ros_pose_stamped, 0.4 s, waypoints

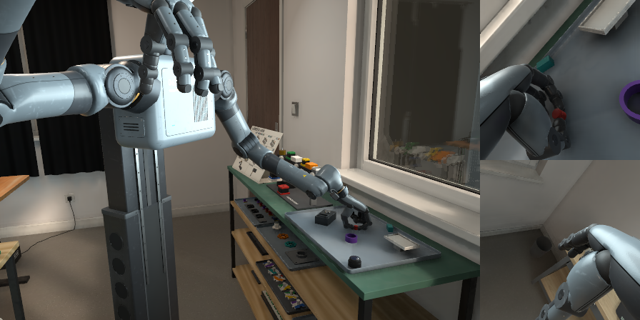R 456 -441 521, 0 0 -100, 98 -18 0, 96, tips 17 -13 122, 29 106 123, 6 107 125, -18 107 121. L 519 421 3, 0 0 -100, -88 -48 0, 2, tips 17 -32 106, 25 -57 108, 6 -44 72, -13 -40 63. Base. Camera 738 -767 515, -49 84 -21, 87 50 -2
right_pose: {position: {x: 0.4560, y: -0.4407, z: 0.5207}, orientation: {x: -0.768, y: -0.641, z: -0.002, w: 0.000}}
right_gripper: {position: 0.0960}
right_thumb: {thumb_x: 0.0169, thumb_y: -0.0127, thumb_z: 0.1219}
right_index: {index_x: 0.0291, index_y: 0.1060, index_z: 0.1235}
right_middle: {middle_x: 0.0056, middle_y: 0.1070, middle_z: 0.1246}
right_ring: {ring_x: -0.0180, ring_y: 0.1068, ring_z: 0.1211}
left_pose: {position: {x: 0.5194, y: 0.4210, z: 0.0029}, orientation: {x: -0.860, y: 0.510, z: 0.002, w: 0.001}}
left_gripper: {position: 0.0017}
left_thumb: {thumb_x: 0.0170, thumb_y: -0.0325, thumb_z: 0.1064}
left_index: {index_x: 0.0249, index_y: -0.0572, index_z: 0.1078}
left_middle: {middle_x: 0.0056, middle_y: -0.0441, middle_z: 0.0717}
left_ring: {ring_x: -0.0132, ring_y: -0.0403, ring_z: 0.0634}
base: {forward: 0.0000, left: 0.0000, turn_left: 0.000}

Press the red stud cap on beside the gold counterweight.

right_pose: {position: {x: 0.4560, y: -0.4408, z: 0.5207}, orientation: {x: -0.768, y: -0.641, z: -0.002, w: 0.000}}
right_thumb: {thumb_x: 0.0168, thumb_y: -0.0127, thumb_z: 0.1219}
right_index: {index_x: 0.0291, index_y: 0.1059, index_z: 0.1235}
left_pose: {position: {x: 0.5198, y: 0.4212, z: 0.0226}, orientation: {x: -0.860, y: 0.510, z: 0.001, w: 0.001}}
left_gripper: {position: 0.0000}
left_thumb: {thumb_x: 0.0183, thumb_y: -0.0391, thumb_z: 0.1044}
left_index: {index_x: 0.0244, index_y: -0.0508, index_z: 0.1048}
left_middle: {middle_x: 0.0056, middle_y: -0.0442, middle_z: 0.0677}
left_ring: {ring_x: -0.0132, ring_y: -0.0403, ring_z: 0.0589}
